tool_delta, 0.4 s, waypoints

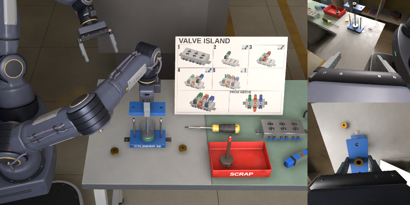R -26 1068 1132, 0 100 0, 2 0 100, 56. L -208 1058 1420, 35 65 -67, -91 6 -41, 110. Base. Camera 2037, 0 68 73, 100 0 0

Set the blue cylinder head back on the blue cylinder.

R500500510500500500490 L500500500500500500500 B500500500
